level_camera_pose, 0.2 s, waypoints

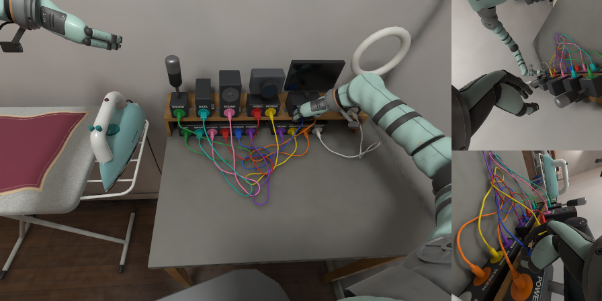R 265 495 523, -2 90 44, -100 0 -5, 0, tips 15 30 90, 18 43 92, 5 37 60. L -237 225 463, 45 53 72, -85 0 53, 20, tips 13 -23 105, 18 -55 105, 4 -56 105. Base. Head -19 46. Camera 605, 3 79 61, 100 -3 0
R566624381498590544400500495000t500500500i500500500m500500500 L441556366545553572415500553020t500500500i500500500m500500500 B500500500 E500500

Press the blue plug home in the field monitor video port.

R566624382t500506497i500494497m500500497
